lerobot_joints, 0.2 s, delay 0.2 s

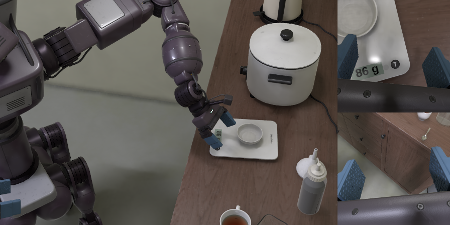R joints 52 39 -2 128 -87 71 -37, 561 -91 267, 12 95 -29, 95 -2 30, 94. L joints -29 93 28 118 36 -49 -99, 550 582 85, 61 35 -71, 50 -87 0, 94. Torso joints 146. Camera 1498 -162 1422, -60 35 -72, 53 85 -3
{"right_j1.pos": 51.9, "right_j2.pos": 39.2, "right_j3.pos": -2.1, "right_j4.pos": 128.3, "right_j5.pos": -86.9, "right_j6.pos": 70.8, "right_j7.pos": -37.1, "right_grip.pos": 100, "left_j1.pos": -28.8, "left_j2.pos": 92.7, "left_j3.pos": 28.2, "left_j4.pos": 118.4, "left_j5.pos": 36.1, "left_j6.pos": -48.5, "left_j7.pos": -98.8, "left_grip.pos": 100, "t1.pos": 146.0}

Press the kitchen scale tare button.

{"right_j1.pos": 51.9, "right_j2.pos": 39.2, "right_j3.pos": -2.0, "right_j4.pos": 128.3, "right_j5.pos": -86.9, "right_j6.pos": 70.8, "right_j7.pos": -37.1, "right_grip.pos": 100, "left_j1.pos": -26.1, "left_j2.pos": 94.4, "left_j3.pos": 22.9, "left_j4.pos": 119.6, "left_j5.pos": 32.9, "left_j6.pos": -47.8, "left_j7.pos": -94.4, "left_grip.pos": 100, "t1.pos": 146.1}
